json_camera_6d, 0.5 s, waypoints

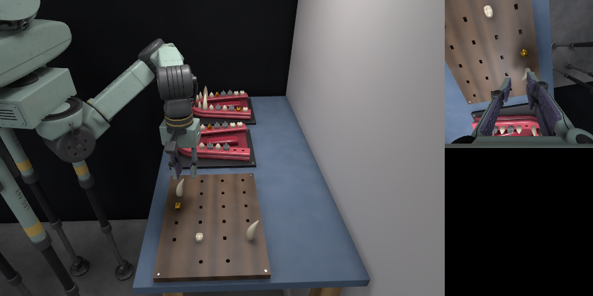R -96 59 756, 1 80 60, -98 -9 15, 30. Camera 584, -1 -80 -59
{"arm": {"position": [-0.096, 0.059, 0.756], "rotation": [-0.172, 0.589, -0.789, -0.985, -0.092, 0.146], "gripper": 0.030}}

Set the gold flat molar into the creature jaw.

{"arm": {"position": [-0.118, 0.106, 0.731], "rotation": [0.025, 0.594, -0.804, -1.000, 0.026, -0.012], "gripper": 0.030}}
